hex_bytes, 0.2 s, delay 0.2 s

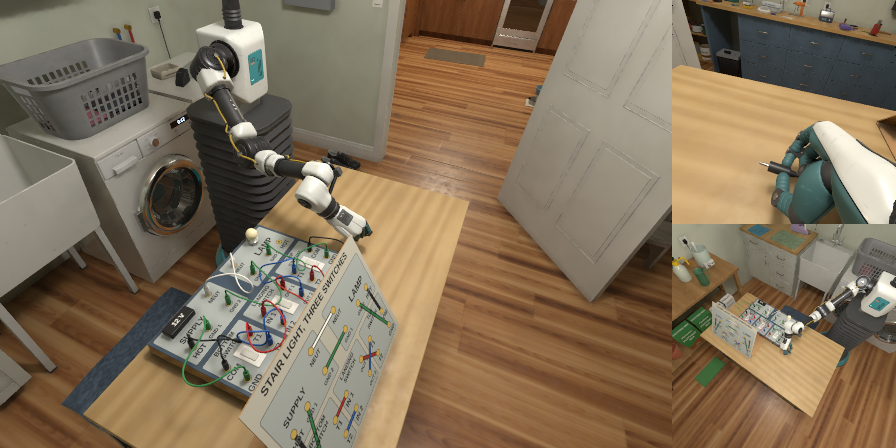R 90 783 823, 24 89 38, 84 0 -55, 1, tips 18 35 106, 18 57 108, 6 45 62, -10 42 56, -22 41 51. Base. Camera 830, 2 67 74, 100 -3 0

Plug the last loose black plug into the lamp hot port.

8B07FF6738027E2807FFF8128307DE8177CF7E1800800800800800800800800800800800800
